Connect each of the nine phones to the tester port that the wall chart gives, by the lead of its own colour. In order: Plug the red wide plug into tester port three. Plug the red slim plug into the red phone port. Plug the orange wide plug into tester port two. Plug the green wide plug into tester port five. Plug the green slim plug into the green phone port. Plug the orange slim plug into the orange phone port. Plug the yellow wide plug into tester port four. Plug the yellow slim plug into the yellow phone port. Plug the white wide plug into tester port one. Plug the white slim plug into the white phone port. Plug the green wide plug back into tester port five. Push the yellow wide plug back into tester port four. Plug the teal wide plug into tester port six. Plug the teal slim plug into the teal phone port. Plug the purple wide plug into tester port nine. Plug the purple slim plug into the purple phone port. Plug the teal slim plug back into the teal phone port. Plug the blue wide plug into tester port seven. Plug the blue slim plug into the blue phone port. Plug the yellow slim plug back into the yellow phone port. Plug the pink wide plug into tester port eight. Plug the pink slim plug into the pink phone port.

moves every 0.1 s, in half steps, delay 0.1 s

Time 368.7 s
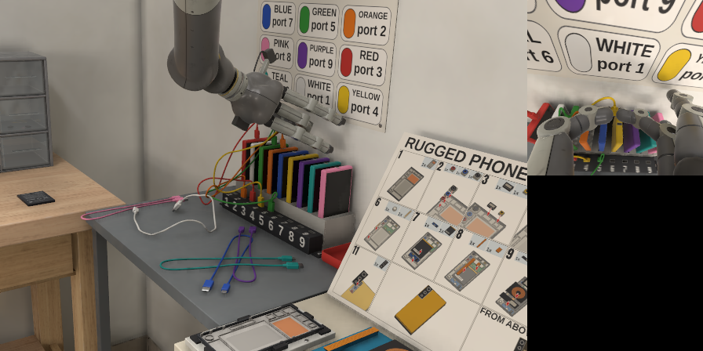C516 R523563555572550548559492420004t500485659i530594677m500512661r470594677e473469443

R506520484495496496500
R505520485495496496500
R502522491497498497500t500510494m500485491r500501499
R501520498t500509494m500486492
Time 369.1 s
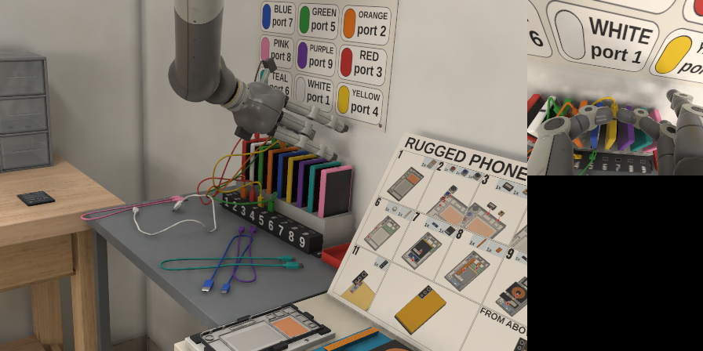C516 R524568552572549548561488422004t500485659i530594677m500512661r470594677e473471441

R500512500
Rt500509495
hold
hold
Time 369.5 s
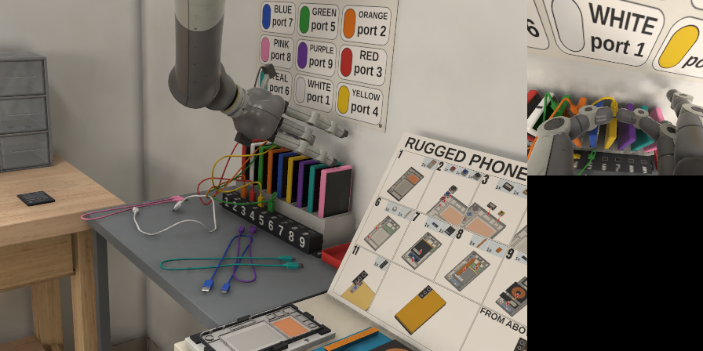C516 R524570552572549548561488422004t500485659i530594677m500512661r470595676e474473442

R500504500
R500508500
R502508501
R502506501t500510494m500485492
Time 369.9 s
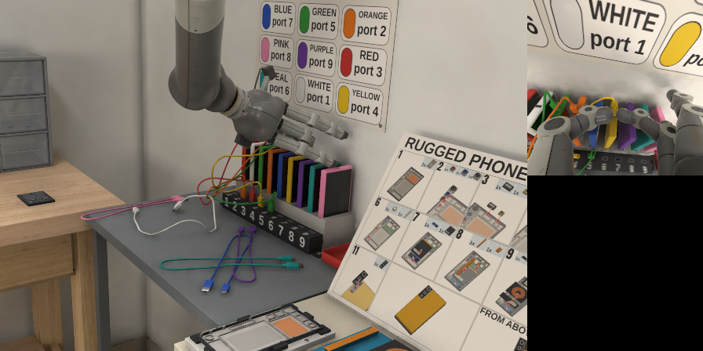C516 R524571552572549548561488422004t500485659i530594677m500512661r470595676e474474442

R502508501t500511493m500483490
R502508501500500500500t500513492m500480488r500499501
R502508501t500514491m500478486
R502506501t500516490m500476484
